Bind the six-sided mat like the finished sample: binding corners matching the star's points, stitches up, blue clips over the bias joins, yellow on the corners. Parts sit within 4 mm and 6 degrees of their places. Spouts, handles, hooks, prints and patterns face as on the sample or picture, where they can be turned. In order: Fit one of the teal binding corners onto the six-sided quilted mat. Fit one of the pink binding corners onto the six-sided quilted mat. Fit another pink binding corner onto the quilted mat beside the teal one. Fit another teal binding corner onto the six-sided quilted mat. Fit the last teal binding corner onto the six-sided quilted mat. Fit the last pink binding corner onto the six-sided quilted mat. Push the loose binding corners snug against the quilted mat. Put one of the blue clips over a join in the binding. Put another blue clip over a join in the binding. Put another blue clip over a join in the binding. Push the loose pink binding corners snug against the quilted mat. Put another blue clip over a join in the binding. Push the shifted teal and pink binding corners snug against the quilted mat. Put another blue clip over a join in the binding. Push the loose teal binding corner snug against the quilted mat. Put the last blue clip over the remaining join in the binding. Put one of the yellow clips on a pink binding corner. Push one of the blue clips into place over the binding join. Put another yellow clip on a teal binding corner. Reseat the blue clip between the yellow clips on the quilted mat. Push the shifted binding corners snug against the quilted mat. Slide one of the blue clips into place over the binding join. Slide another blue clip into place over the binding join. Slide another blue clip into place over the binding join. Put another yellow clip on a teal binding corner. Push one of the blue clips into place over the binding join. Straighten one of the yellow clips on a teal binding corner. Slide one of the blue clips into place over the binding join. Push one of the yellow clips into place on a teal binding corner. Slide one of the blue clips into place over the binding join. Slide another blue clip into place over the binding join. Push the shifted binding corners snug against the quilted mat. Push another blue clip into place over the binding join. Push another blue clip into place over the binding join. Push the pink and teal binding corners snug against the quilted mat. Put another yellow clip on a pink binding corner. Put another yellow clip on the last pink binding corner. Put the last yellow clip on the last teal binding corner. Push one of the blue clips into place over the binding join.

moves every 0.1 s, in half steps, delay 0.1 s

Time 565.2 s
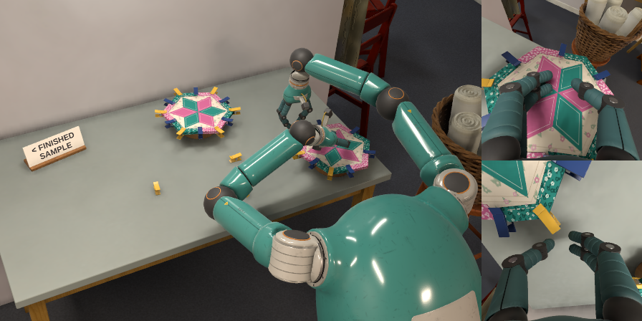C542 R557825665500600502406500467021t500480645i512518647m488519647e620773623 L589818636557557559577487438028t500523645i512478647m488478646e501814560

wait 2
Lt500496500i500505500m500504500
hold
Lt500496500m500504500
Lt500496500i500505500m500504500
Lt500496500i500505500m500504500
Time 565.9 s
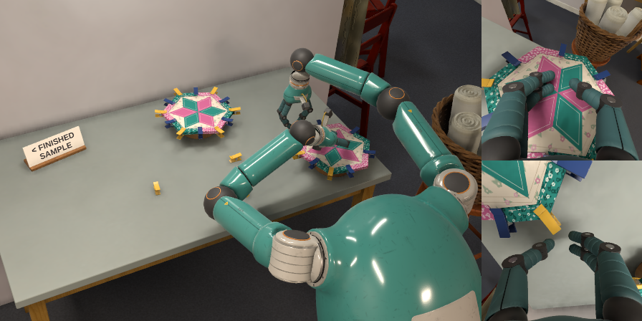C542 R557825665500600502406500467021t500480645i512518647m488519647e620773623 L589818636557557559577487438020t500519645i512483647m488482646e501814560

Lt500496500i500505500m500504500
Lt500496500i500505500m500504500
Lt500496500i500505500m500504500
Lt500496500i500505500m500504500
Lt500496500i500505500m500504500
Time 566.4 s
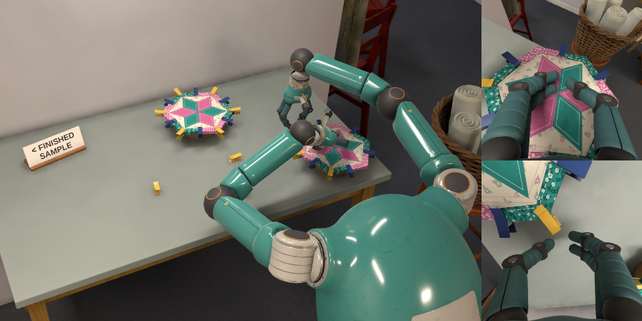C542 R557825665500600502406500467021t500480645i512518647m488519647e620773623 L589818636557557559577487438008t500513645i512490647m488487646e501814560

Lt500496500i500505500m500504500
Lt500496500i500504500m500504500
Lt500496500i500503500m500504500
Lt500496500m500505500
Lt500498499i500503499m500502499
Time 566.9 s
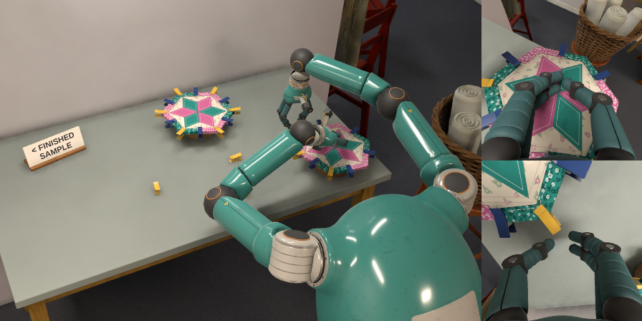C542 R557825665500600502406500467021t500480645i512518647m488519647e620773623 L589818636557557559577487438000t500508645i512495647m488492646e501814560

Lt500490495i500509496m500508496
Lt500481489i500516491m500515492
Lt500475484i500521488m500519490
Lt500482490i500515492m500513494
R501500497498498501500 L500506500t500490495i500510496m500508497
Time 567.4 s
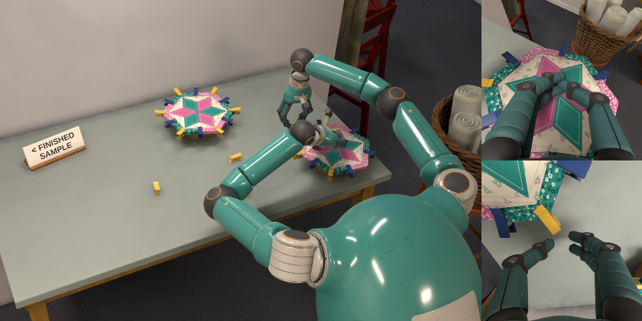C542 R557825665500600502406500467021t500480645i512518647m488519647e620773623 L589818636557557559577487438000t500502643i512499645m488498644e501814560

R503500489496496500500 L500518500t500497498i500504498m500502499
R508500485495496498500 L500528500t500503501i500499500m500497501e496512493
R513500486 L499534498i500499500m500497501e495514491
R517500486 L499532498t500502500i500499500
R517502489 L499532498
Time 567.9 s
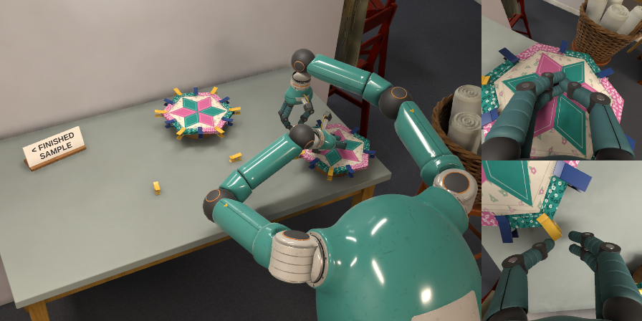C542 R559825662500600500407500464021t500480645i512518647m488519647e624773624 L589821636558555560577487438000t500505644i512497646m488498644e500816558

R512502493
hold
Lm500496503
hold
hold
hold
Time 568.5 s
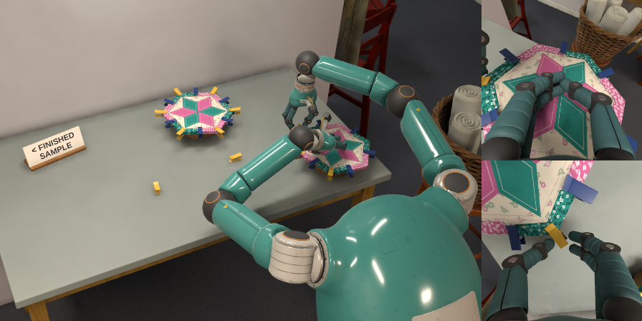C542 R561825660500600500407500464021t500480645i512518647m488519647e627773625 L589821636558555561577487438000t500506643i512497646m488498643e500816558

Lm500495503
R500500504
hold
Lt500501500
hold
Li500501500
Rt500504500i500495500m500495500
Rt500505500i500494500m500494500
Rt500505500
Rt500505500i500494500m500494500
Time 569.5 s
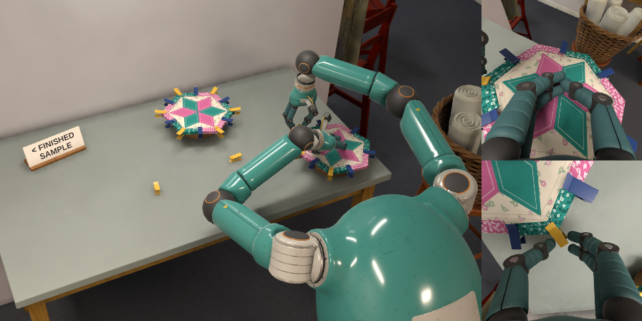C542 R561825660500600500407500464014t500484645i512514647m488515647e627773625 L589821636558555561577487438000t500506643i512498646m488498643e500816558

Rt500505500i500494500m500494500
Rt500505500i500494500m500494500
Rt500505500i500494500m500494500
Rt500501499i500498499m500498499
Rt500504498i500495497m500497498
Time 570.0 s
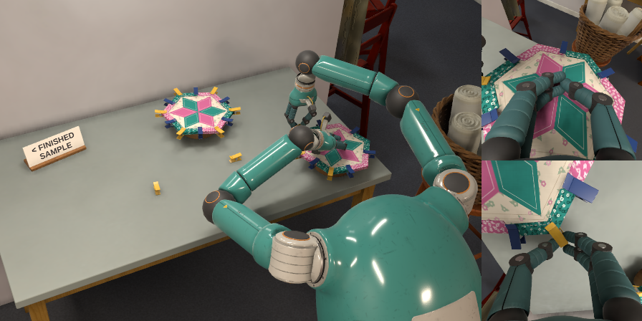C542 R561825660500600500407500464003t500489646i512510648m488507647e627773625 L589821636558555561577487438000t500506643i512498646m488498643e500816558

Rt500505497i500494497
Rt500506498m500497499
Li500501500
Ri500493498
Rt500504498i500493497
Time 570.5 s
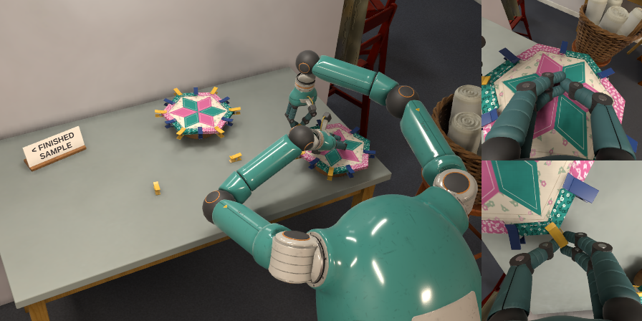C542 R561825660500600500407500464000t500490645i512510647m488504645e627773625 L589821636558555561577487438000t500507643i512498646m488498643e500816558

hold
hold
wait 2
Rt500506498i500492497m500499499
R501502502500502500500t500507497i500491496m500498499
R504502503500506500500
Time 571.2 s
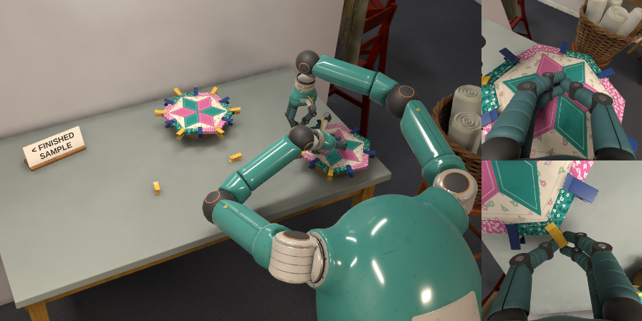C542 R561825660500600500406499465000t500490645i512509647m488503645e627773625 L589821636558555561577487438000t500507643i512498646m488498643e500816558

R505502502500508500500t500507497i500490496
R505500502500508500500
R505500502500506500500
R505502502500506500500
R507502501501508497500
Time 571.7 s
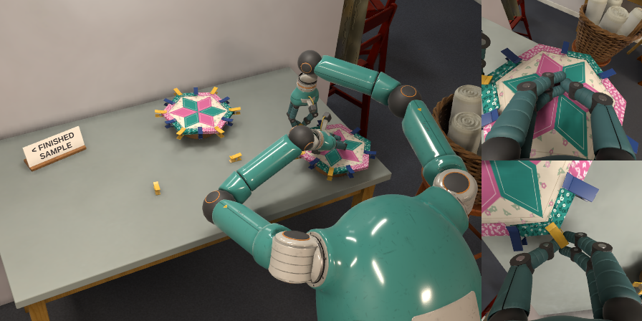C542 R562825660499600500404499471000t500491645i512509647m488502644e629773625 L589821636558555561577487438000t500507643i512498646m488498643e500816558

R505500502501508497500
R505500502500506500500
R505500502500506500500
hold
R502500499500502500500
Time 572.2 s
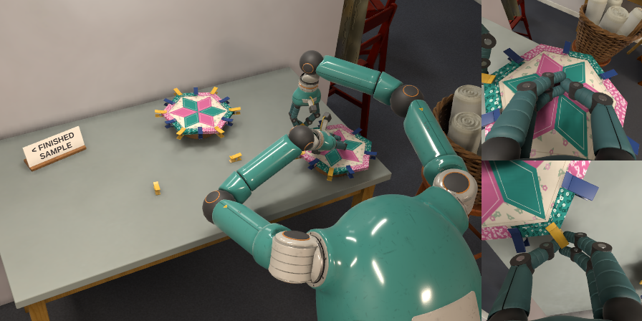C542 R564825660500600500403500477000t500491644i512509647m488502644e630773626 L589821636558555561577487438000t500507643i512498646m488498643e500816558

hold
hold
hold
hold
hold
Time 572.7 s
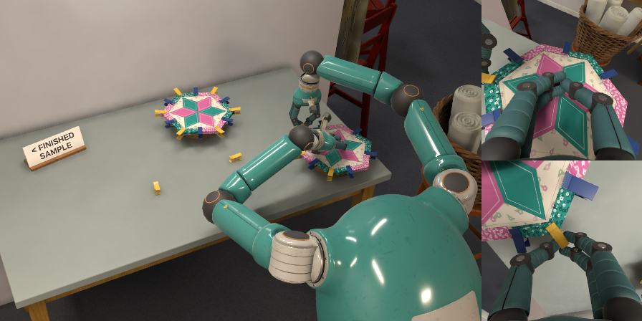C542 R564825660499600500403499477000t500491645i512509647m488502644e631773626 L589821636558555561577487438000t500507643i512498646m488499643e500816558

hold
hold
Rt500503499i500494498
Rt500501500i500499500
R499500503t500499500i500501500m500502500
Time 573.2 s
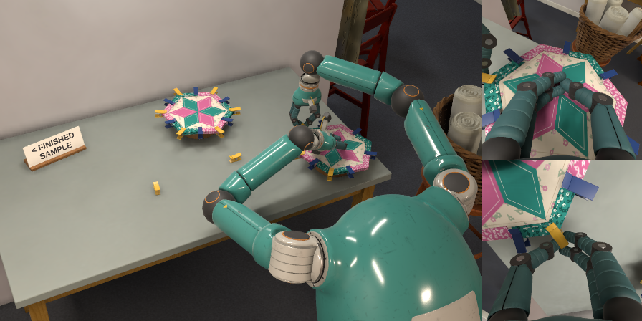C542 R564825660499600500403499477000t500490645i512510648m488502644e631773626 L589821636558555561577487438000t500507643i512498646m488499643e500816558

Rt500498499i500503499m500503500
R498502501t500496499i500504499m500505500
Rt500492500i500508500m500510501
Rt500482500i500515500m500519502
Rt500476501i500521500m500525502
